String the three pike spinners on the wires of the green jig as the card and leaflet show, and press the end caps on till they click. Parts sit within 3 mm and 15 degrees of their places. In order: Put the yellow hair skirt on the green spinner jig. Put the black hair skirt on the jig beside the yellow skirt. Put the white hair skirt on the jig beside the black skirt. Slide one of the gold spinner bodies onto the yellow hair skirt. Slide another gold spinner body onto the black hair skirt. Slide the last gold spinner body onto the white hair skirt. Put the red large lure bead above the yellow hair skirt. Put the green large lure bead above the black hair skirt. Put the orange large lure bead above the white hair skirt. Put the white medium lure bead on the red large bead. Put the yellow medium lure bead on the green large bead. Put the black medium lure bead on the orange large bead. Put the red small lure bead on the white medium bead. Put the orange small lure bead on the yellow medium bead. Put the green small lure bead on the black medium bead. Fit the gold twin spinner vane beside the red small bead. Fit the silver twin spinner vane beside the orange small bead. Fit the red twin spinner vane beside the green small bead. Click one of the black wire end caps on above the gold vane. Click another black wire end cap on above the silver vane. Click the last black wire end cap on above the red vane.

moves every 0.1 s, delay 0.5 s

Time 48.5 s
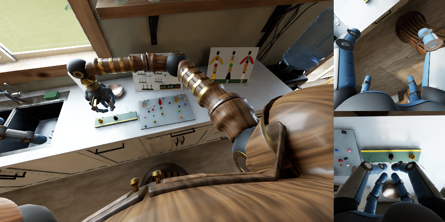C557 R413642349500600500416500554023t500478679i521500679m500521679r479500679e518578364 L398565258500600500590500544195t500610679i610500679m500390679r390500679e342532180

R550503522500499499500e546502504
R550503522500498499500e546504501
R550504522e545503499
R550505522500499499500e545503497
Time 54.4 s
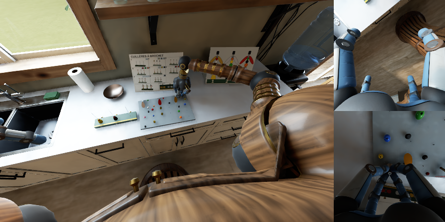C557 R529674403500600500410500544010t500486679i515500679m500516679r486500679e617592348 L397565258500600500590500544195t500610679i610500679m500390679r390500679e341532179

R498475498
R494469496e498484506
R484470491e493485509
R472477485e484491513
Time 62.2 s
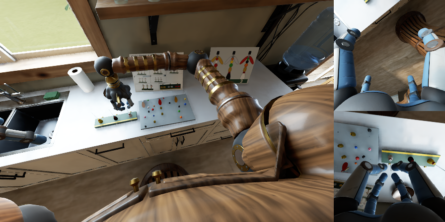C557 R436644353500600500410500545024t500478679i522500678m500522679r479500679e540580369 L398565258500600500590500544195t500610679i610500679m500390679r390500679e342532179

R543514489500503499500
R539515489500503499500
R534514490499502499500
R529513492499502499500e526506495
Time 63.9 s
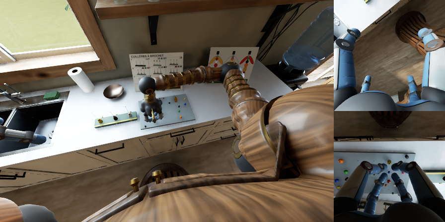C557 R478662342500600500415500553024t500478679i522500678m500522679r479500679e580593365 L397565258500600500590500544195t500610679i610500679m500390679r390500679e341532179

R502527499
R502525499e500510496
R502519500
R501514499
R501511499
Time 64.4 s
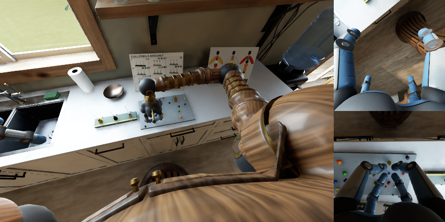C557 R478666342500600500415500553024t500478679i522500678m500522679r479500679e580596364 L397565258500600500590500544195t500610679i610500679m500390679r390500679e341532179

hold
R501501500
hold
hold
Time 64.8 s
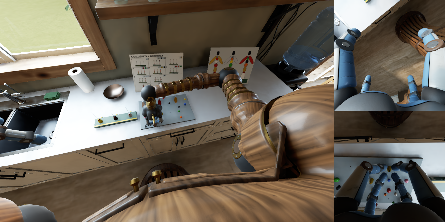C557 R478677342500600500415500553024t500478679i522500678m500522679r479500679e580600362 L397565258500600500590500544195t500610679i610500679m500390679r390500679e341532179

hold
Rt500505500i496500500m500496500r504500500
hold
Rt500505500m500495500r505500500
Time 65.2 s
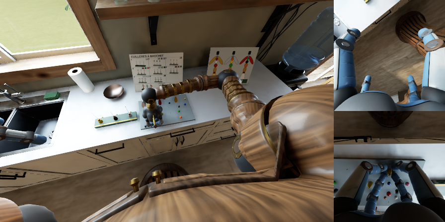C557 R478679342500600500415500553024t500478679i522500678m500522679r479500679e580601362 L397565258500600500590500544195t500610679i610500679m500390679r390500679e341532179

Rt500505500i496500500m500495500r505500500
Rt500505500i496500500m500495500r505500500
Rt500499500i496500500m500498500r505500500
Rt500502499i499500500m500498499r502500499
Rt500507496i492500496m500490495r509500495
Rt500513493i485500490m500483490r516500490
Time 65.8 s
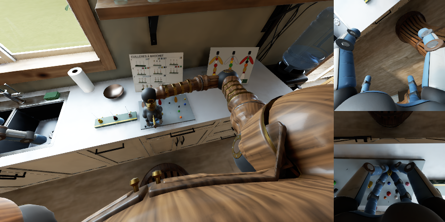C557 R478679342500600500415500553014t500484679i518500678m500517679r483500679e580601362 L397565258500600500590500544195t500610679i610500679m500390679r390500679e341532179

Rt500516491i480500487m500479487r521500487
R502498499
R501493499
R501486499t500514492
R501480499
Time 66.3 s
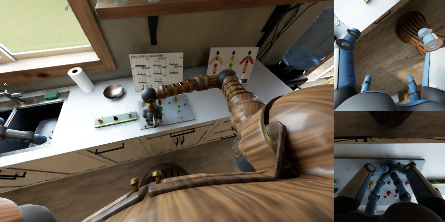C557 R478679342500600500415500553011t500485679i516500679m500515679r485500679e580601362 L397565258500600500590500544195t500610679i610500679m500390679r390500679e341532179

R498474499
R493467499e489484508
R483464499e478480511
R470468499e464483511
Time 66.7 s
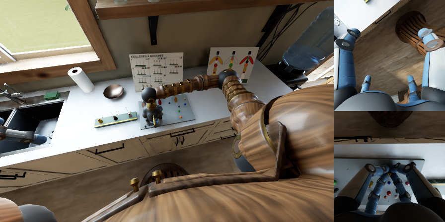C557 R478677342500600500415500553009t500486679i515500678m500515679r486500679e580600362 L397565258500600500590500544195t500610679i610500679m500390679r390500679e341532179

R460473500e455487510
R456476499e452487508
R454478498
R454480499
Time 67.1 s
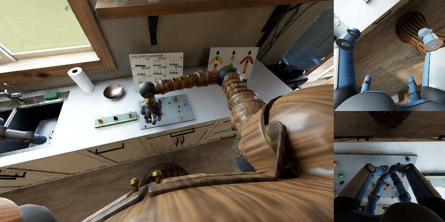C557 R476664342500600500415500553009t500486679i515500678m500515679r486500679e575593365 L397565258500600500590500544195t500610679i610500679m500390679r390500679e341532179

R453484499
R452486499e451488497
R452487499e452487495
R451487499e452489492
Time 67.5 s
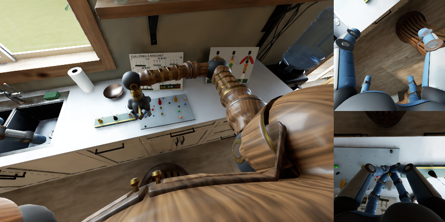C557 R458652342500600500415500553009t500486679i515500678m500515679r486500679e555587369 L397565258500600500590500544195t500610679i610500679m500390679r390500679e341532179

R451489498e452492489
R451490499e453490487
R452491499e455490485
R452491499e455491482
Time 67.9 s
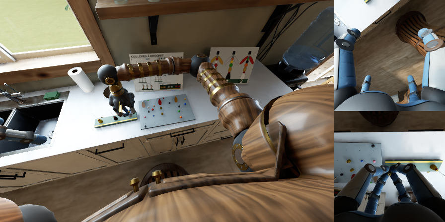C557 R436646342501600500415501553009t500486679i515500678m500515679r486500679e533582368 L398565258500600500590500544195t500610679i610500679m500390679r390500679e341532179

R455492500e456492480
R459493500e461491480
R464496499e465494480
R469499499e470496481
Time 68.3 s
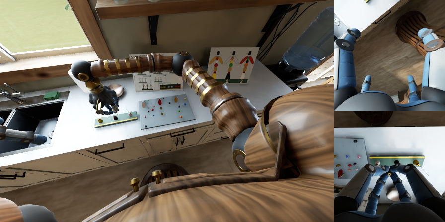C557 R413641341501600499416501553009t500486679i515500678m500515679r486500679e512577362 L398565258500600500590500544195t500610679i610500679m500390679r390500679e342531179

R476502500
R483506501
R490508501
R497508500
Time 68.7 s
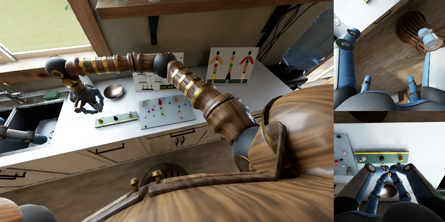C557 R393638341501600499415501553009t500486679i515500678m500515679r486500679e495574353 L398565258500600500590500544195t500610679i610500679m500390679r390500679e342532180

R501506500
hold
hold
hold
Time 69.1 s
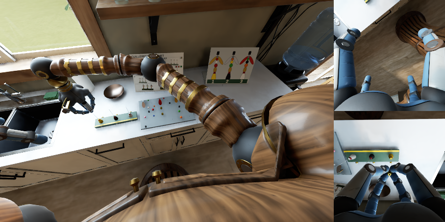C557 R383640341501600499415501553009t500486679i515500678m500515679r486500679e487574347 L398565258500600500590500544195t500610679i610500679m500390679r390500679e342531180

R502503500
R502507500i482499489m499480488
R502509500
R502511500
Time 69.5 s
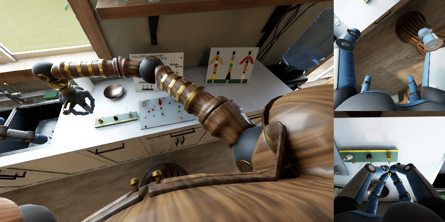C557 R382642341500600500415500553009t500486679i515500678m500515679r486500679e487575347 L398565258500600500590500544195t500610679i610500679m500390679r390500679e342532180

R501518499
R501526499e495511495
R502534499e497514495
R502537499
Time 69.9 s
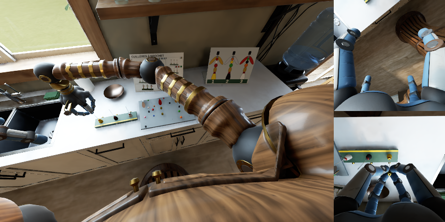C557 R382645341500600500415500553009t500486679i515500678m500515679r486500679e487577347 L398565258500600500590500544195t500610679i610500679m500390679r390500679e342532180

R502529499
R502518499
R501508499
hold
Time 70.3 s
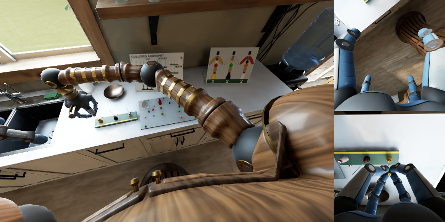C557 R382655342500600500415500553009t500486679i515500678m500515679r486500679e487582346 L398565258500600500590500544195t500610679i610500679m500390679r390500679e342532180

hold
hold
hold
Rt500507496i491500495m499489494r510500494
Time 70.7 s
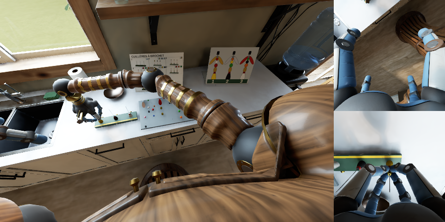C557 R382666341500600500415500553009t500486679i515500678m500515679r486500679e487587345 L398565258500600500590500544195t500610679i610500679m500390679r390500679e342531180

Rt500501500i499500500m500499500r501500500
Rt500499500i501500500m500501500r499500500
Rt500499500i501500500m500502500r498500500
Rt500498499i502500499m500502499r498500499
Rt500497499i502500499m500502499r498500499
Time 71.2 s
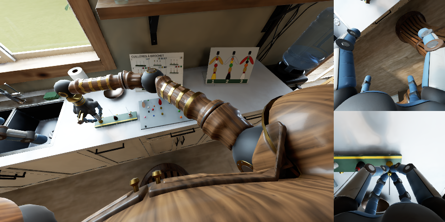C557 R382666341500600500415500553010t500485679i515500678m500515679r485500679e487587345 L398565258500600500590500544195t500610679i610500679m500390679r390500679e342532180

Rt500494500i506500500m500505500r495500500
Rm500504500
Rt500497500i503500501
Ri500500501
R502493499
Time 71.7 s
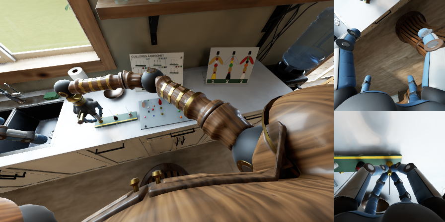C557 R382667341500600500415500553015t500483679i518500678m500518679r483500679e487587345 L398565258500600500590500544195t500610679i610500679m500390679r390500679e342532180

R502483499
R501471499e498484502
R502461499e495480502
R504457500e497479503
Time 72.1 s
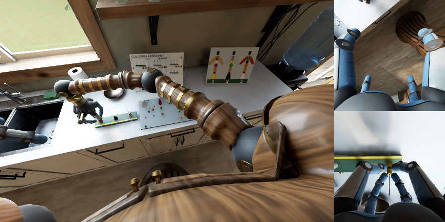C557 R382667341500600500415500553024t500478679i522500678m500521678r479500679e487587345 L398565258500600500590500544195t500610679i610500679m500390679r390500679e342531180

R507461500e499481504
R515470499e507488508
R528481499e519495515
R541491500e532502521
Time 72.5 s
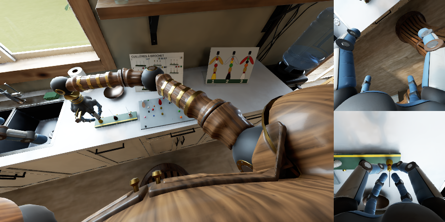C557 R382657341500600500415500553024t500478678i522500679m500522678r478500679e487581346 L398565258500600500590500544195t500610679i610500679m500390679r390500679e342531180

R550497500e539505523
R555499500e542506522
R556500499e545507520
R555501500e546508517
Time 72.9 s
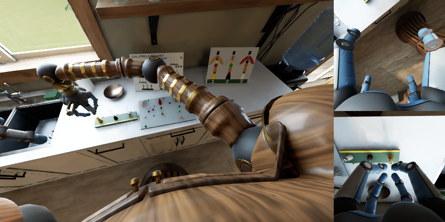C557 R387643341500600501415499553024t500478678i522500679m500522678r479500679e494576352 L398565258500600500590500544195t500610679i610500679m500390679r390500679e342532180

R555502501e545508514
R555504503e547507512
R555506505e547509509
R555507507e550509507
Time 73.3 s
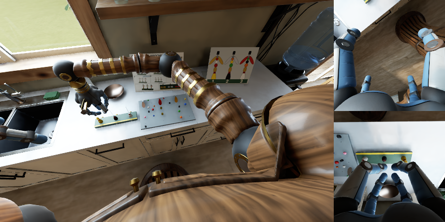C557 R408641342499600501415498553024t500478678i522500679m500522678r478500679e514578363 L398565258500600500590500544195t500610679i610500679m500390679r390500679e342532179

R554509509e549509504
R553510511e549509501
R553512512e552507499
R552513513
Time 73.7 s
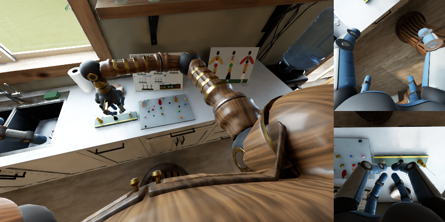C557 R435643343499600501415499553024t500478678i522500679m500522678r478500679e536581368 L398565258500600500590500544195t500610679i610500679m500390679r390500679e341532179

R551513514
R548513514
R544514513e542503490
R538513511
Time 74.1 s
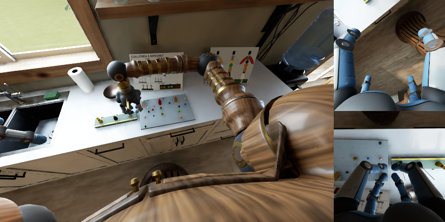C557 R455646347499600501415499553024t500478678i522500679m500522678r478500679e560585369 L398565258500600500590500544195t500610679i610500679m500390679r390500679e341532179

R532512510
R526512508
R520512506
R514511503
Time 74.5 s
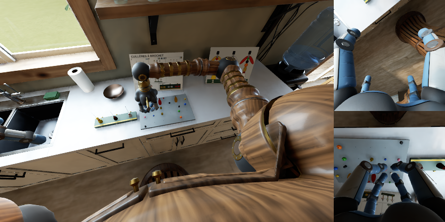C557 R476652353499600500415499553024t500478678i522500679m500522678r478500679e582588365 L397565258500600500590500544195t500610679i610500679m500390679r390500679e341532179

R507509501
R502506500
hold
hold
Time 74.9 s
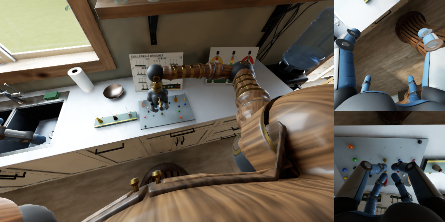C557 R490659358500600500415500553024t500478678i521500679m500522678r478500679e594591360 L397565258500600500590500544195t500610679i610500679m500390679r390500679e341532179

hold
R502506499
R502515499
R501523499e498508498
